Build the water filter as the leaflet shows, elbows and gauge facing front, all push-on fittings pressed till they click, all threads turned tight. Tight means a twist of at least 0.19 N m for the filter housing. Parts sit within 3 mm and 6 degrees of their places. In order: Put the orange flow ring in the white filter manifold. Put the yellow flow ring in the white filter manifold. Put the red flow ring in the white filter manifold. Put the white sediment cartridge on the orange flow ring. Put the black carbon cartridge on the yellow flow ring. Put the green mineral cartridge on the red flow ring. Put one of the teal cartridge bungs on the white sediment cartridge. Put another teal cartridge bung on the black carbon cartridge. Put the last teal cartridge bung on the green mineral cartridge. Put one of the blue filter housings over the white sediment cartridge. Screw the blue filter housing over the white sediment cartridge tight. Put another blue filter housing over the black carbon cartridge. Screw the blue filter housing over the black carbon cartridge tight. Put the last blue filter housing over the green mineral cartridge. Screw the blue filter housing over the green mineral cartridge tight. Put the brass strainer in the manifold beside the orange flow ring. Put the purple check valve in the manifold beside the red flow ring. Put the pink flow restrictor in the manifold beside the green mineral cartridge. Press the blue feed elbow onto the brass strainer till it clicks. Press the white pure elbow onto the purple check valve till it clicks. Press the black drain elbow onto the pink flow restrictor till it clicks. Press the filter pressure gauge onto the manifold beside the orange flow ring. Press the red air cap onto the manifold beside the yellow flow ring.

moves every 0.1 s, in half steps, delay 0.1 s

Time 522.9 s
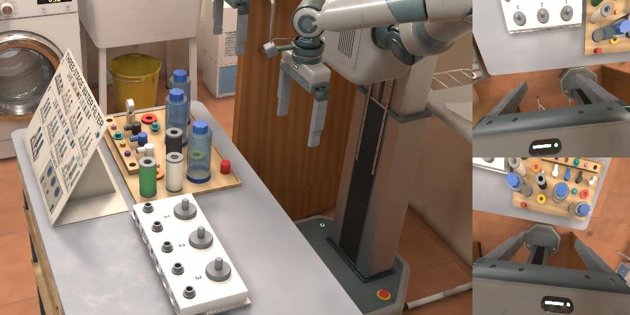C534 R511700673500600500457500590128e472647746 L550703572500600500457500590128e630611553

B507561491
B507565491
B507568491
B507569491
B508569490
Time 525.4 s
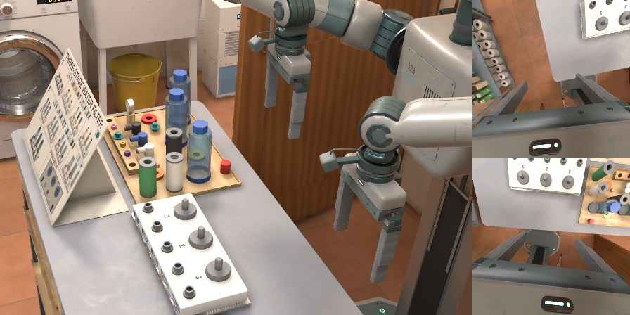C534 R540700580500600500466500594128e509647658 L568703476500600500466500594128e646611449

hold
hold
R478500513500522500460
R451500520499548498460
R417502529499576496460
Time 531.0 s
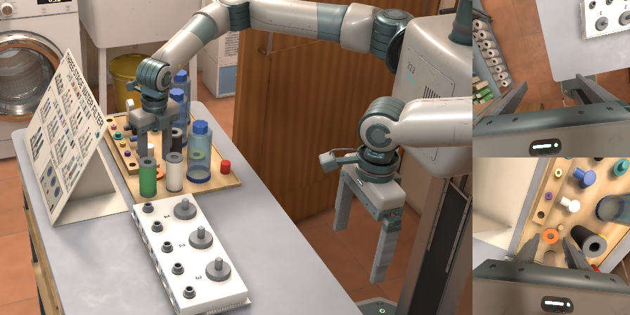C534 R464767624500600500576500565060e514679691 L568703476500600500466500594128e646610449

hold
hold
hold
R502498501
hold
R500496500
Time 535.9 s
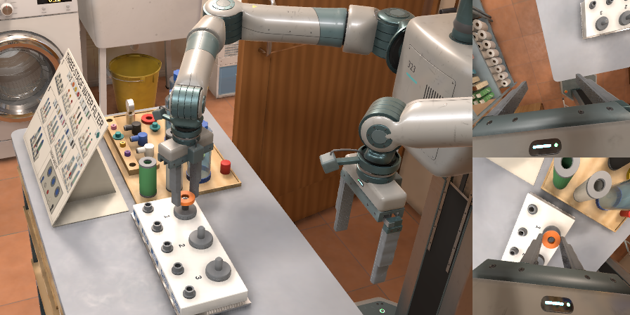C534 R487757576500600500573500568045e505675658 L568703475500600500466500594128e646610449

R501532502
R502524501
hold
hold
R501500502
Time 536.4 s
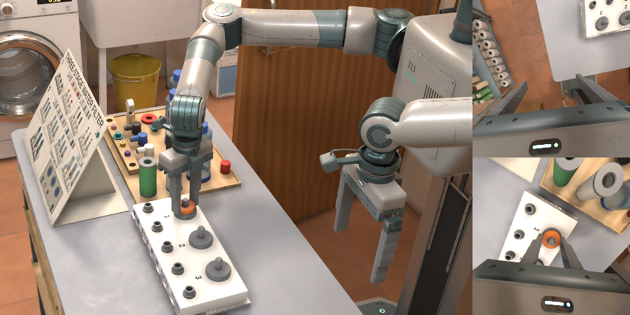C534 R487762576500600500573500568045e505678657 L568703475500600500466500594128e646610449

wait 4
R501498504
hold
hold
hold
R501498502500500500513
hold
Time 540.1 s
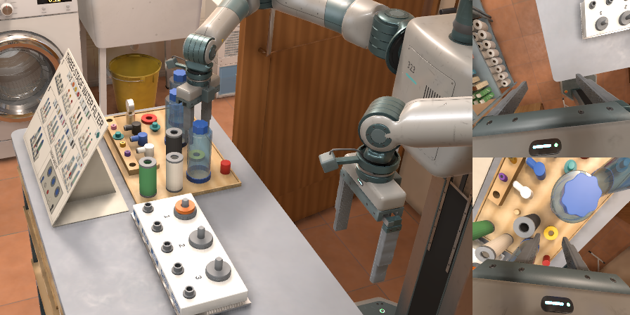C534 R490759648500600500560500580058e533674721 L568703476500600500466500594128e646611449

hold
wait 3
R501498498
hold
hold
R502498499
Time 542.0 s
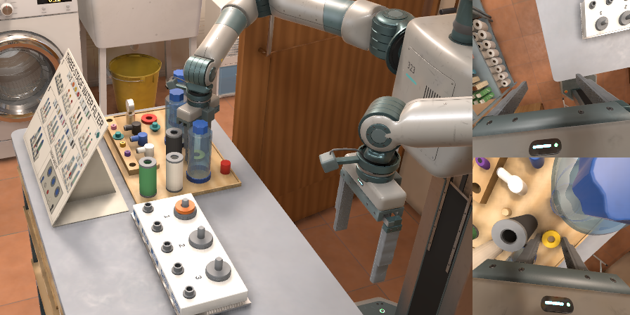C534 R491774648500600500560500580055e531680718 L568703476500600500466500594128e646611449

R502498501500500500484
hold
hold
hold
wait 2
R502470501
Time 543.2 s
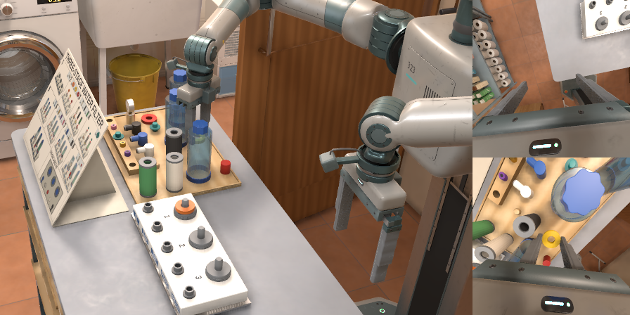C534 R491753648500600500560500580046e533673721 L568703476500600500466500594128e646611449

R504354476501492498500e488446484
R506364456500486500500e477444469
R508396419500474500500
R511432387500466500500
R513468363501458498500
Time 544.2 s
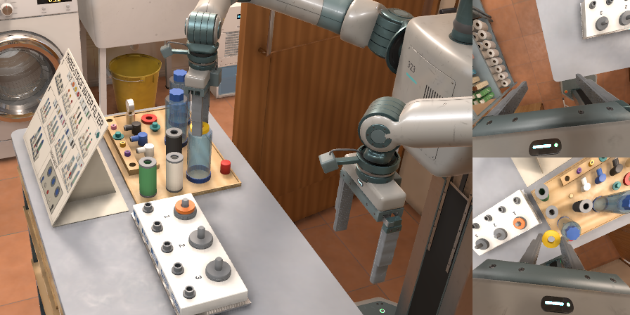C534 R494728603500600500516500599046e512659686 L568703476500600500466500594128e645610449

R514548361500458500500
R511552362500458500500
R511552362498458501500e476526363
R513552363498456501500
R513552364498458501500
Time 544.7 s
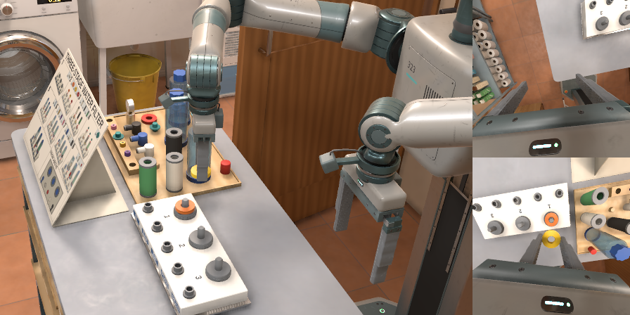C534 R496738575501600501486499599046e506664662 L568703475500600500466500594128e646610449

R512554373498460501500
R509558399498468501500
R506560433498478501500
R502542469
R500520492498496501500
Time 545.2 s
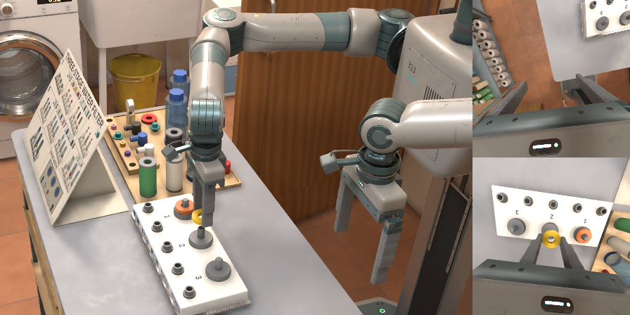C534 R498751551501600501462500593046e505672636 L568703475500600500466500594128e646610449

hold
hold
hold
hold
hold
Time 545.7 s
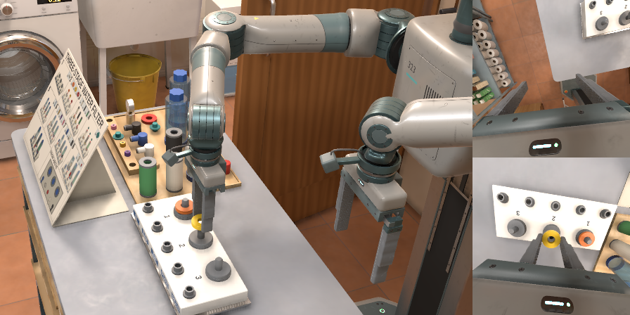C534 R498753550500600500461500592046e506674635 L568703475500600500466500594128e646610449

hold
R501498504
hold
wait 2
R501506504
R501512504
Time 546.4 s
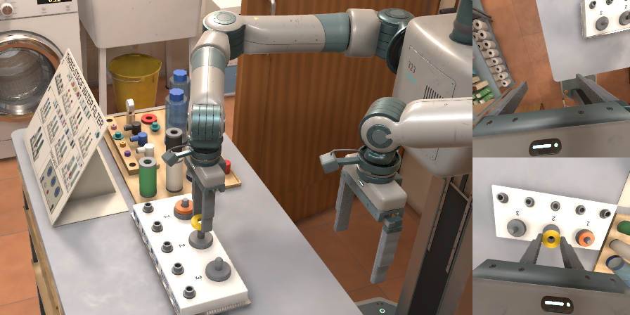C534 R498753551500600500461500592046e506674635 L568703475500600500466500594128e646610449

R501520504
R501524502
R501530502
R501534502
R501532502
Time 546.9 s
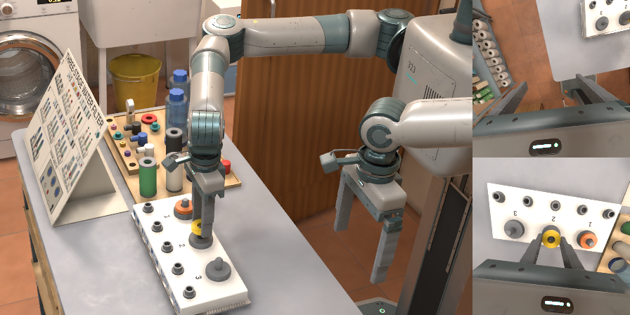C534 R498758551500600500461500592046e506678635 L568703475500600500466500594128e646610449

R501524502502500501500
R501512502
R501504502
hold
hold
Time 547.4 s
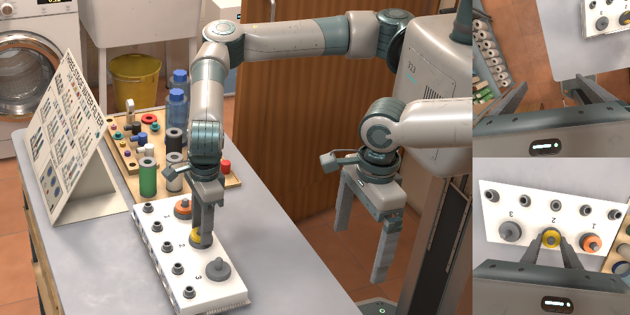C534 R498762551500600501461500592046e506680634 L568703475500600500466500594128e646610449

R501498502500500500511
hold
hold
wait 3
R501468504
R497436512
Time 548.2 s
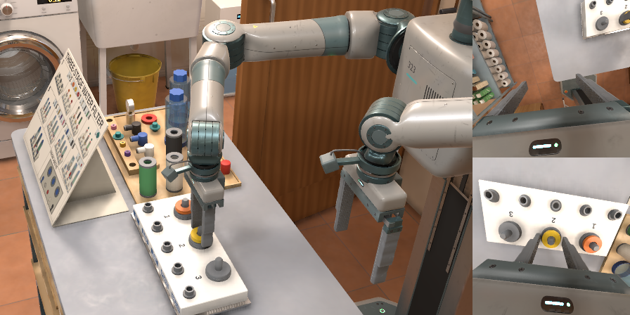C534 R498762551500600501461499592057e506680634 L568703475500600500466500594128e646610449

R481412540
R465412575
R444430611
R437452630498500499503
R432470641e505478618
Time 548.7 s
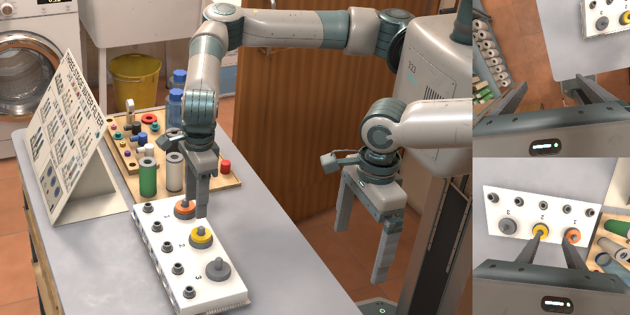C534 R491746564500600500461500592059e505670651 L568703475500600500466500594128e646610449

R433476643e511482617
R435478644
R437482646
R440490649502506501500
R442494650502512501500
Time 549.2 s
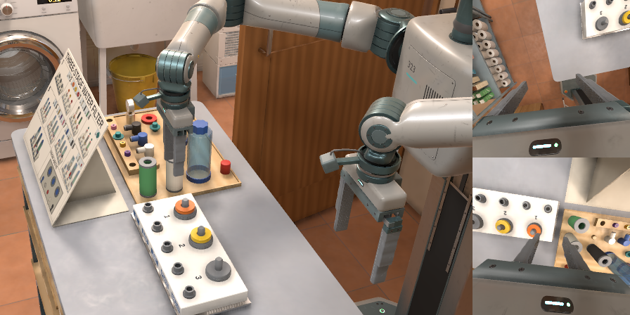C534 R476741596500600499461501592060e509667677 L568703475500600500466500594128e646610449

R448500652502522501500
R451504653502530501500
R456514652502534501500e535506582
R460524653500536500500
R464532652500536500500
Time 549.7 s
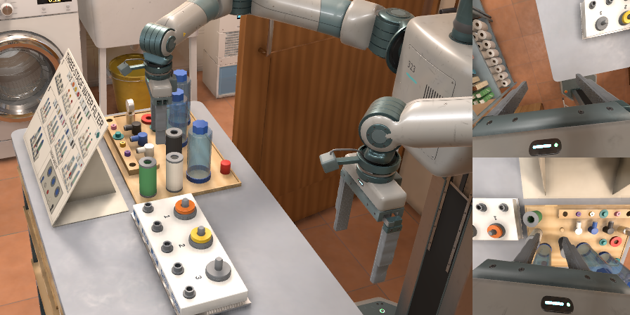C534 R464742629500600500480500598060e517669698 L568703476500600500466500594128e645610448

R466536652500536500500
R470534652502536501500
R475536651502536501500
R477536651501536502500
R479536652501536502500
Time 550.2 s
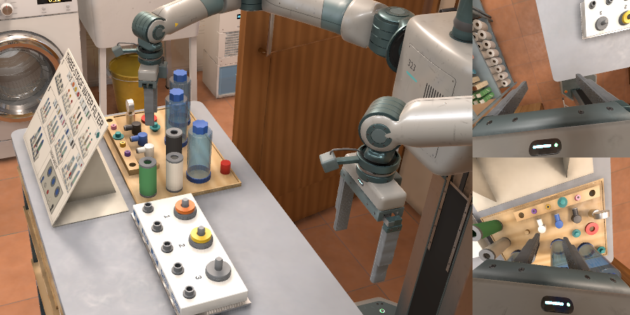C534 R457751663501600500508500600060e527674713 L568703476500600500466500594128e645610448

R481540652501536502500e532512540
R483546643500532500500
R487558606500524500500
R493566564502514501500
R498550529
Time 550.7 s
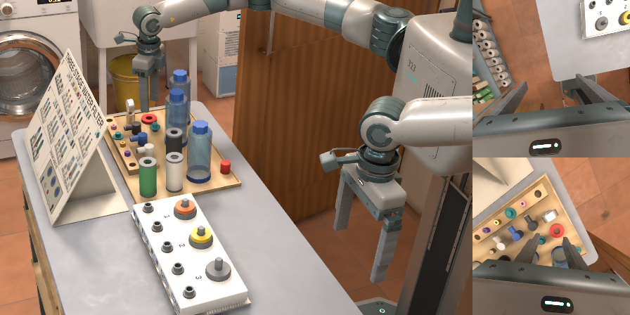C534 R453762693501600499531501595060e532678719 L568703476500600500466500594128e645610449

hold
hold
hold
hold
hold
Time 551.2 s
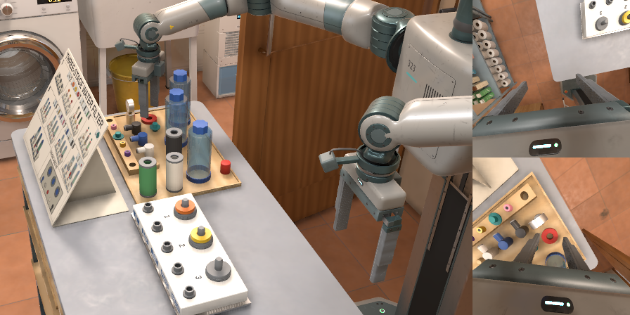C534 R453767695500600501532499595060e532679719 L568703476500600500466500594128e645610449

R501498496
R502496494
hold
hold
hold
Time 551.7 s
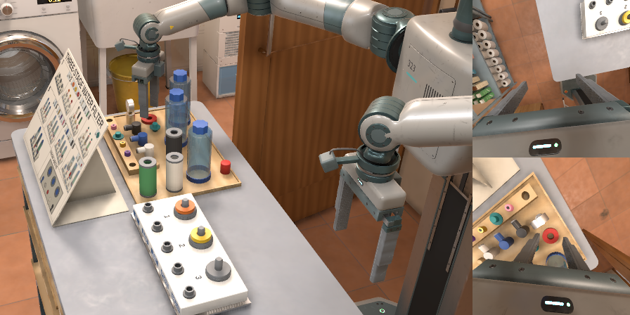C534 R452767694500600501532499595060e532679719 L568703476500600500466500594128e645610449

hold
R502516499498502499500
R503534497
R503540497
R503534497
R502520499
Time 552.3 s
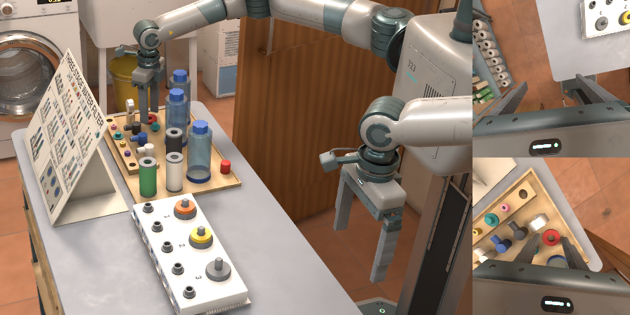C534 R452773694500600500533500594060e531681718 L568703476500600500466500594128e645610449

hold
hold
R502496501499500502479
hold
hold
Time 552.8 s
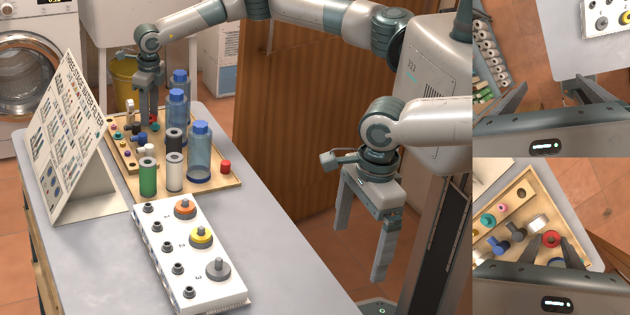C534 R452774694500600499533501594045e531682718 L568703476500600500466500594128e645610449

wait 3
R504468495
R506438487500498500500
R508404465500494500500
R513386439500488500500e493454496 Le493500502
R516376419501484498500
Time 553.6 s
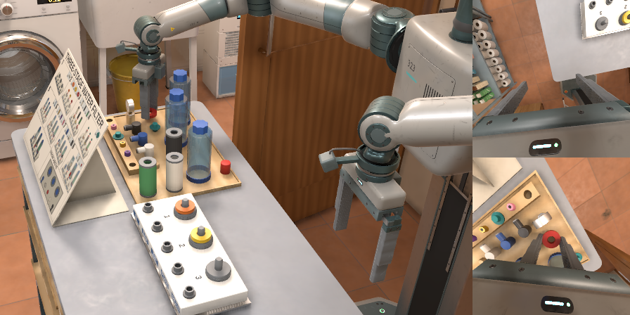C534 R453763690499600499531501595045e532677720 L568703476500600500466500594128e645610449

R519376410501482498500
R518378405501482498500
R519386401500480500500
R523414388500478500500
R528448371500474500500
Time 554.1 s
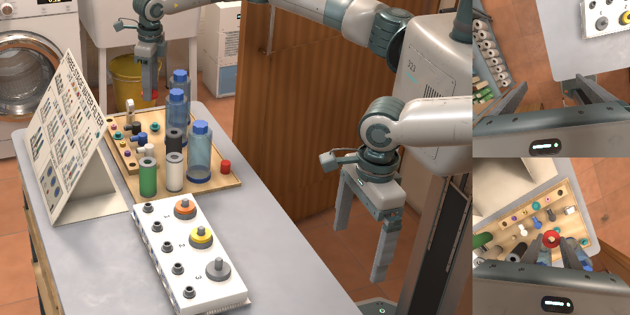C534 R456737670499600500517500599045e528667715 L568703476500600500466500594128e645610449

R531482357501472498500e456484436
R532502353498470499500
R534512354498470499500
R539516353498470499500
R541516354500472500500
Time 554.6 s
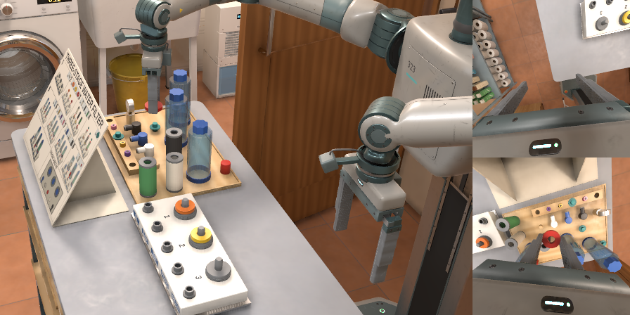C534 R463735639500600500495500600045e519666701 L568703476500600500466500594128e645610449

R543516354500472500500
R544516355498470499500e457504401
R546516357498470499500e463504402
R548516358498470499500e465504395
R552516359498474499500
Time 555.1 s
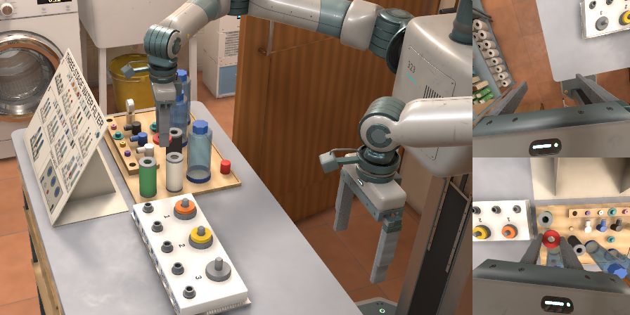C534 R472739606500600500473500596045e510667680 L568703476500600500466500594128e646610449

R555516360499480502500
R557516360499488502500
R559516363
R561516363498498499500
R563516364e496508379
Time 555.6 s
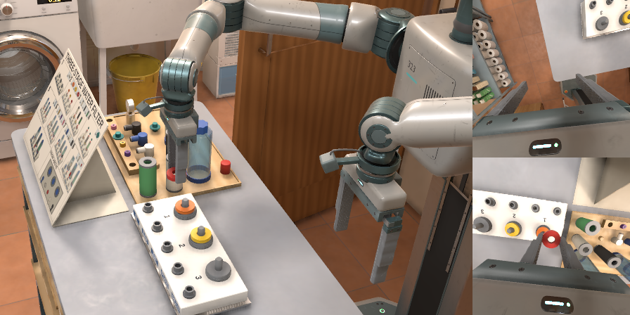C534 R484743575500600501462499592045e505669654 L568703475500600500466500594128e646610449

R565516364
R566516367
R568516367
R567516369
R566516373
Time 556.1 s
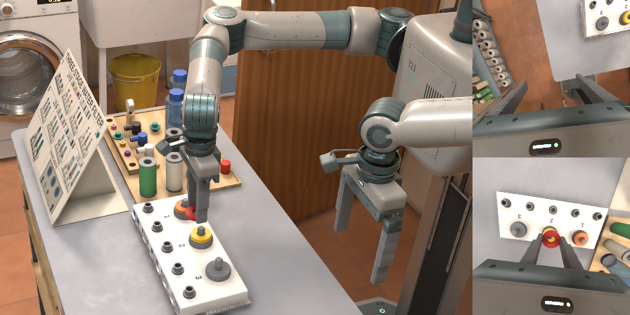C534 R498747544500600500462500592045e507671626 L568703475500600500466500594128e645610449

R557524393
R543528421
R524522457
R511510484
hold
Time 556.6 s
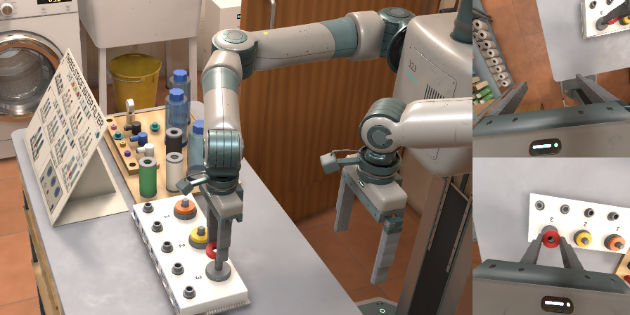C534 R507752525500600500462500592045e512675610 L568703475500600500466500594128e645609449

hold
R501498502
hold
hold
hold
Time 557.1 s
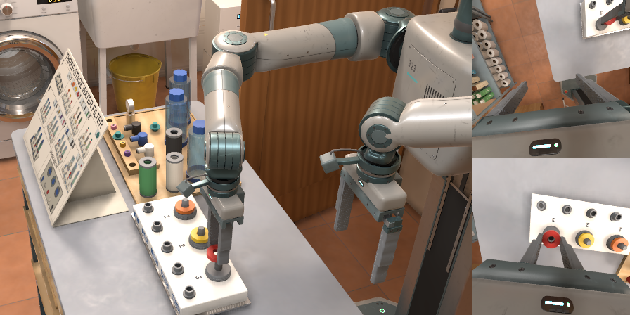C534 R507752525500600500462500592045e512675610 L568703475500600500466500594128e645609449

R500498506
hold
hold
hold
hold
R508506502
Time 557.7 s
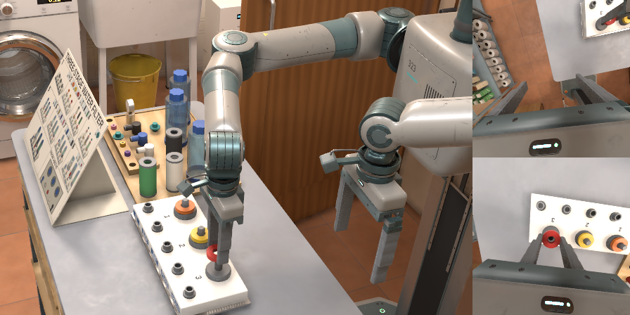C534 R507752525500600500462500592045e512675610 L568703475500600500466500594128e645609449

R509514505
R509512505
hold
hold
hold
R501508502
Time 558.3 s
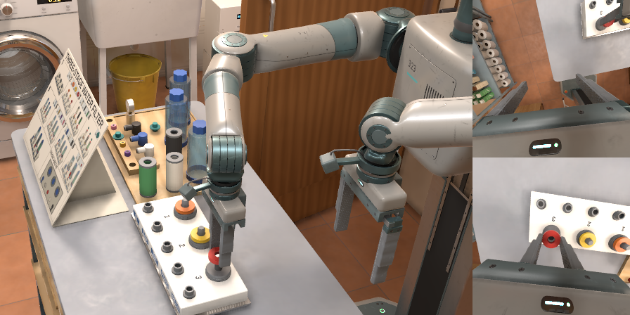C534 R508754525500600500462500592045e512676610 L568703475500600500466500594128e645609449

R501518502
R501530502
R501534502
R501530504
R501524502
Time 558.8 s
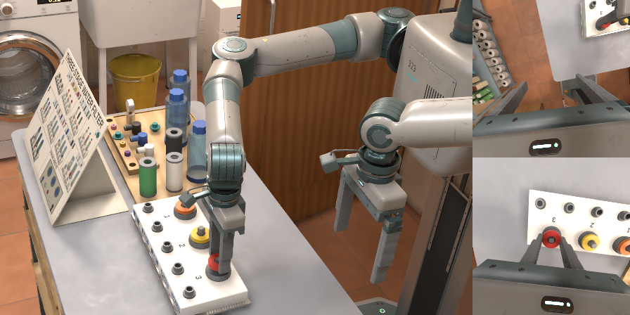C534 R508761525500600500462500592045e512680610 L568703475500600500466500594128e645609449

R501514502
hold
hold
R501498504500500500513
hold
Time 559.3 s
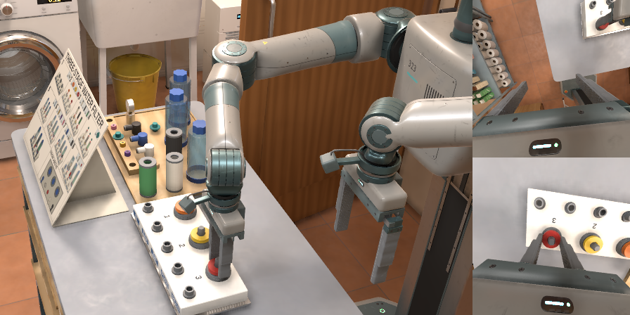C534 R508763525500600500462500592058e512681610 L568703475500600500466500594128e645609449

hold
hold
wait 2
R501470502
R500440508
R488414534
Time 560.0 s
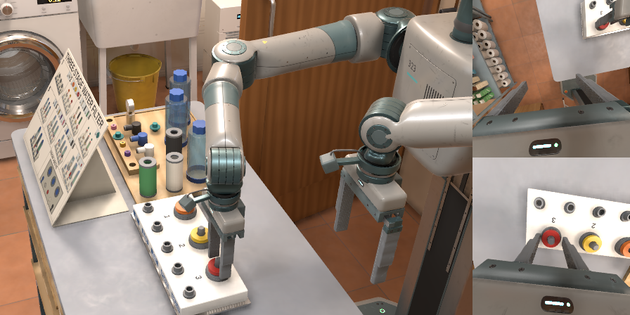C534 R508758525500600500462500592058e512678610 L568703475500600500466500594128e645609449

R477414568
R465432604
R456458629
R453476640
R450482642e483482628
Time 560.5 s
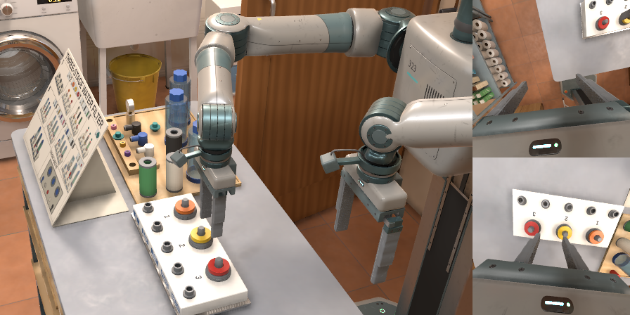C534 R502746544500600499462501592058e507671626 L568703476500600500466500594128e645609449

R452482642502498501500e491482624
R452484642
R452484642
R452484642
R452484644501500498500
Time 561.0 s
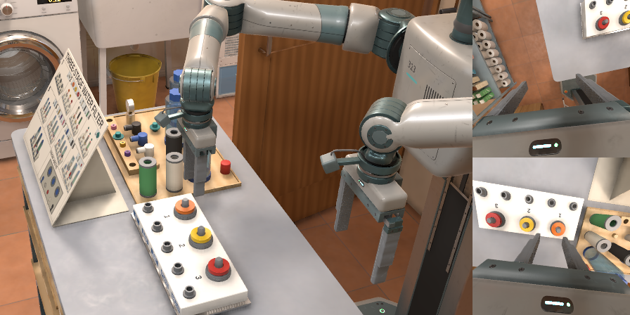C534 R489742578499600500461500592058e506668662 L568703475500600500466500594128e646610449

R452484642
R452486642
R454492635e529498597
R465516604e523506569
R477538566
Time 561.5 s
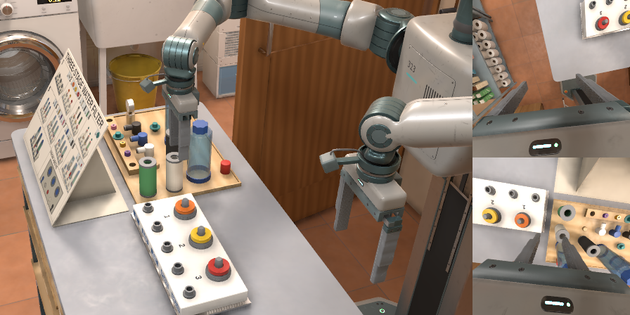C534 R480740606500600499461501592058e511667683 L568703476500600500466500594128e646610449

R489538532
hold
hold
hold
hold
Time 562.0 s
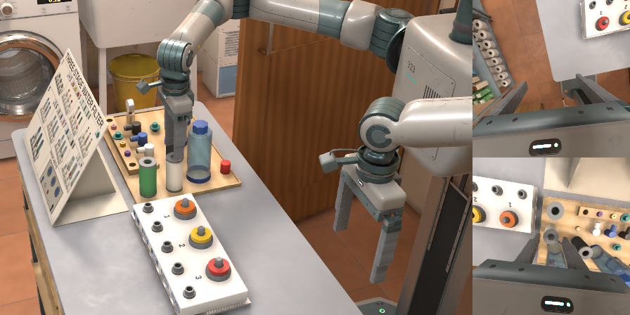C534 R477746611500600500461500592058e513670689 L568703476500600500466500594128e646610449

R504516501500500500497
R504534501500500500497
R504552501
R502554501
R502548501
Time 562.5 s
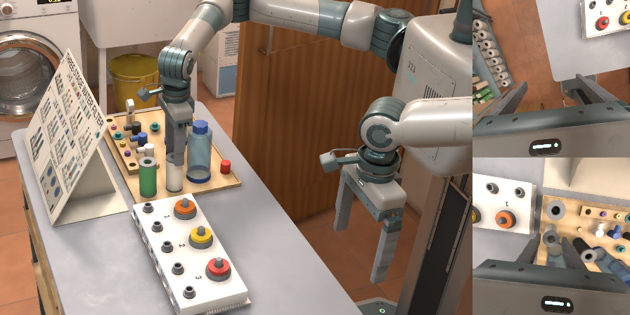C534 R478753611500600500461500592055e513674688 L568703476500600500466500594128e646610449

R502534501
R502518501
hold
hold
R504500501501500502481
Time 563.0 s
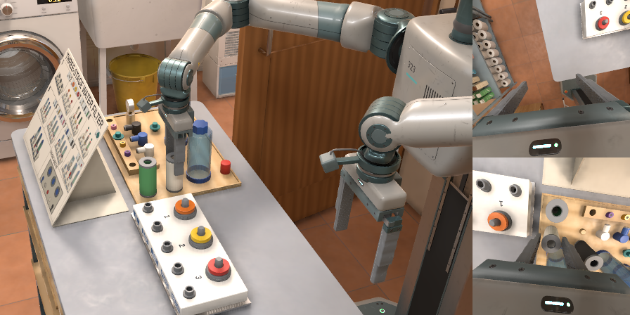C534 R478758611500600500461500592055e512676688 L568703476500600500466500594128e646610449

hold
hold
R501498502
hold
hold
hold
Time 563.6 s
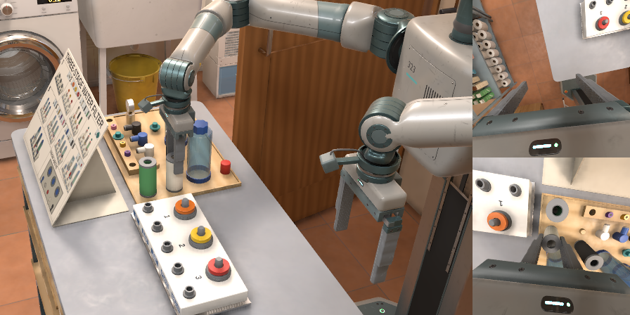C534 R478758611499600501461499592042e512676688 L568703476500600500466500594128e646610449

R503472497
R506446487
R512420458
R522414427
R529414402e475454418
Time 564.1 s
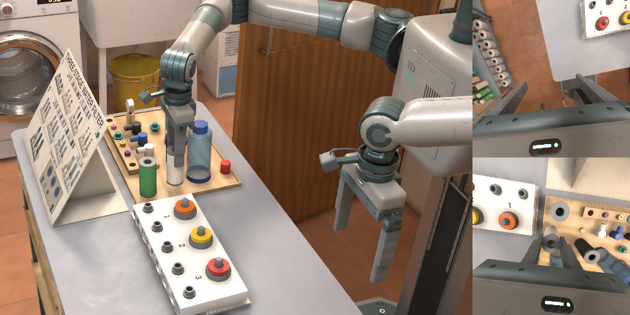C534 R479749607499600500461499592042e512673687 L568703476500600500466500594128e646610449

R532418391e476454408
R532430384e477460396
R534448385e481472395
R529482404
R521512431498500499500
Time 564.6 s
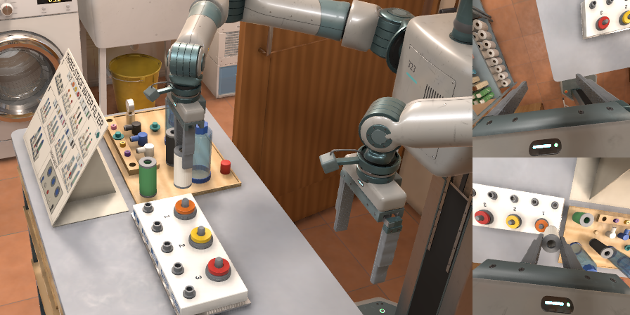C534 R485734583499600501461499592042e507663667 L568703475500600500466500594128e645610449

R512522464
hold
hold
hold
hold
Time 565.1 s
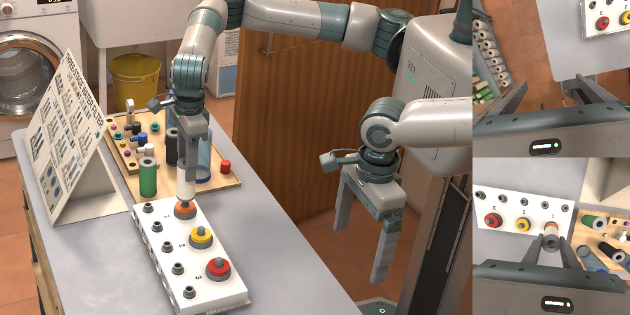C534 R487737576500600500461500592042e506665659 L568703476500600500466500594128e646610449

R501504502
R499510502
R499518502
R501524502
R501528502
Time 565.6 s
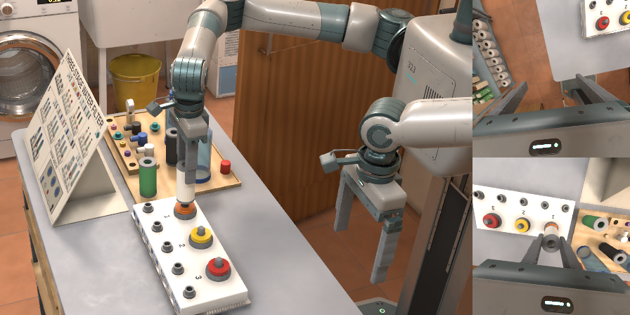C534 R487740576500600500461500592042e505666659 L568703475500600500466500594128e646610449

R501528502
R501520502
hold
hold
hold
R501498502500500500511
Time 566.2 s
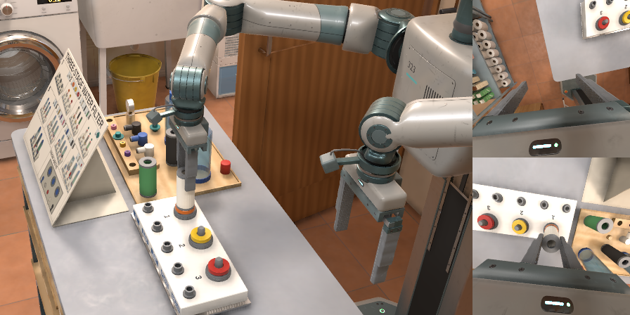C534 R487744576500600500461499592042e505669659 L568703475500600500466500594128e646610449

hold
hold
hold
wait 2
R501470502
R501438502
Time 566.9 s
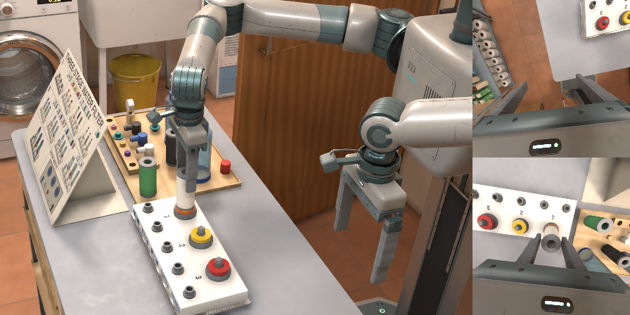C534 R487744576500600501461499592053e505668659 L568703475500600500466500594128e646610449

R501398504
R502380515
R493394554e511446542
R485428598501500498503e517466581
R476462632e523486610
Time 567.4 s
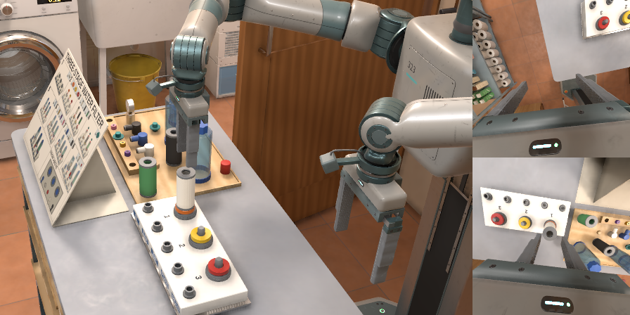C534 R486723581499600500461499592053e507657666 L569703475500600500466500594128e646610449

R474480646e529502620
R473488648500500500500e534506617
R476490647e539510615
R476492647e544510610
R476498647e546512602
